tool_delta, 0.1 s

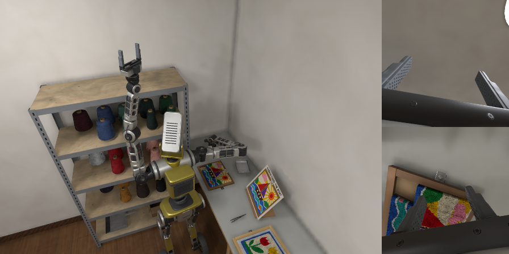R 142 1384 1499, -6 100 4, 63 0 77, 67. L -306 318 1116, 8 -100 -6, -48 1 -88, 110. Base. Camera 1473, -2 58 82, 100 3 0

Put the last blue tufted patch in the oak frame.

R507524501496503543500 L500500500 B500500500
